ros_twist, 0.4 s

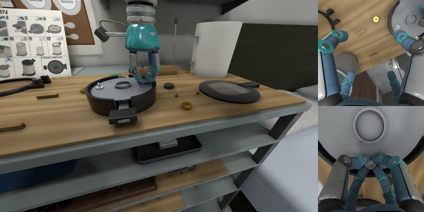R 480 42 61, 2 3 -100, 86 -51 0, 14, tips 0 -14 123, 13 0 123, 0 14 123, -14 0 123. L 429 269 280, 21 0 -98, 49 -86 11, 98, tips 0 56 124, 55 0 123, 0 -56 124, -56 0 124. Base. Head 0 32. Camera 167 0 164, 85 0 -52, 0 -100 0

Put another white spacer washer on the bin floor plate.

right_twist: {linear: {x: 0.001, y: 0.000, z: 0.001}, angular: {x: 0.00, y: 0.00, z: 0.00}}
right_gripper: {position: 0.019}
right_thumb: {thumb_x: 0.000, thumb_y: -0.017, thumb_z: 0.004}
right_index: {index_x: 0.022, index_y: 0.003, index_z: 0.006}
right_middle: {middle_x: 0.003, middle_y: 0.019, middle_z: 0.004}
right_ring: {ring_x: -0.021, ring_y: 0.003, ring_z: 0.007}
left_twist: {linear: {x: 0.027, y: -0.012, z: -0.099}, angular: {x: 0.00, y: 0.08, z: 0.00}}
left_gripper: {position: 0.070}
left_thumb: {thumb_x: 0.000, thumb_y: -0.028, thumb_z: 0.000}
left_index: {index_x: -0.040, index_y: 0.000, index_z: -0.002}
left_middle: {middle_x: 0.000, middle_y: 0.037, middle_z: -0.002}
left_ring: {ring_x: 0.038, ring_y: 0.000, ring_z: -0.002}
cmd_vel: {linear: {x: 0.000, y: 0.000}, angular: {z: 0.000}}
head: {pan: 0.00, tilt: 0.00}
